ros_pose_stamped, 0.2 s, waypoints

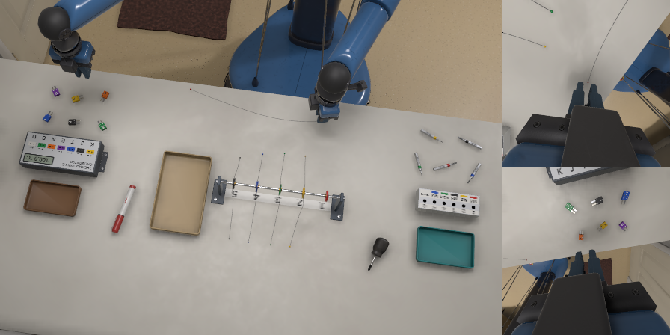R 559 -532 943, 0 0 -100, 12 -99 0, 13. L 472 103 840, 1 0 -100, -93 -36 0, 13. Camera 1125 58 2278, -30 -7 -95, -26 97 1
right_pose: {position: {x: 0.5585, y: -0.5324, z: 0.9428}, orientation: {x: -0.998, y: -0.058, z: -0.001, w: 0.001}}
right_gripper: {position: 0.0127}
left_pose: {position: {x: 0.4717, y: 0.1034, z: 0.8399}, orientation: {x: -0.825, y: 0.565, z: -0.003, w: 0.000}}
left_gripper: {position: 0.0127}

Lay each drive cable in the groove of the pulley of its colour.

right_pose: {position: {x: 0.5589, y: -0.5325, z: 0.9424}, orientation: {x: -0.998, y: -0.058, z: -0.001, w: 0.001}}
left_pose: {position: {x: 0.4643, y: 0.1084, z: 0.8376}, orientation: {x: -0.791, y: 0.611, z: 0.000, w: -0.003}}
